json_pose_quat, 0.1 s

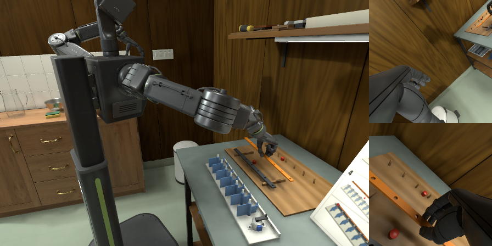R 480 -433 866, 0 0 -100, 92 -40 0, 10, tips 13 26 105, 20 49 106, 5 49 106, -8 34 51, -18 34 46. L 292 359 1231, 0 0 -100, -90 43 0, 81, tips 13 10 103, 18 -89 104, 3 -90 105, -11 -90 102, -24 -88 86. Camera -208 -868 1310, 52 77 -36, 82 -58 -4
{"right": {"position": [0.480, -0.433, 0.866], "rotation": [0.001, 0.836, 0.548, 0.002], "gripper": 0.010, "thumb": [0.013, 0.026, 0.105], "index": [0.020, 0.049, 0.106], "middle": [0.005, 0.049, 0.106], "ring": [-0.008, 0.034, 0.051], "little": [-0.018, 0.034, 0.046]}, "left": {"position": [0.292, 0.359, 1.231], "rotation": [0.003, 0.535, -0.845, 0.001], "gripper": 0.081, "thumb": [0.013, 0.010, 0.103], "index": [0.018, -0.089, 0.104], "middle": [0.003, -0.090, 0.105], "ring": [-0.011, -0.090, 0.102], "little": [-0.024, -0.088, 0.086]}}

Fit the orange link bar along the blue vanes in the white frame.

{"right": {"position": [0.480, -0.432, 0.887], "rotation": [-0.003, 0.836, 0.548, 0.002], "gripper": 0.000, "thumb": [0.013, 0.031, 0.103], "index": [0.019, 0.048, 0.105], "middle": [0.005, 0.046, 0.105]}}
